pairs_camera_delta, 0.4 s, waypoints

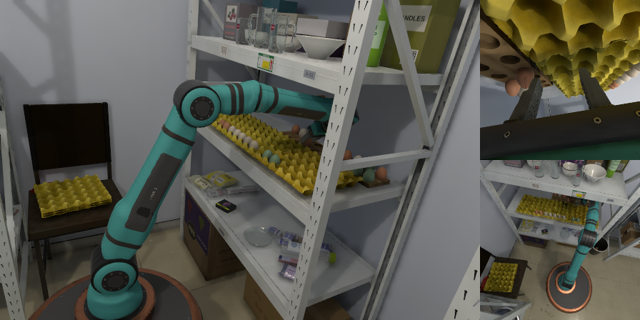R 285 -84 1348, -41 37 83, -87 10 -48, 53. Base. Camera 1410, 10 -91 -39

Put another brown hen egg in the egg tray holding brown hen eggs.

position x=+170 y=+18 z=+11 rotation rx=+0.2 ry=+0.2 rz=-0.1 | base forward=+0 left=+0 turn_left=+0.0
